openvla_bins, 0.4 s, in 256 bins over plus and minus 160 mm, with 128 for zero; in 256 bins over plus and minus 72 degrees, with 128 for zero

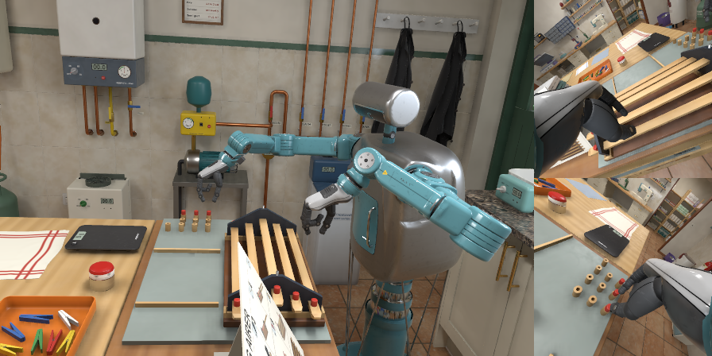R -203 71 1540, -4 99 14, -99 -3 -10, 12, tips 15 28 125, 15 66 125, 6 44 74. L 124 132 1134, -10 88 47, 97 -2 24, 12, tips 15 -28 125, 15 -66 126, 7 -44 74. Base. Camera 1516, 6 -95 -31

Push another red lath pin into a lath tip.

128 158 140 128 129 128 31 128 128 128 128 128 128 128 128 128 128 128 128 128 128 128 34 128 128 128 128 128 128 128 128 128 128 128 128
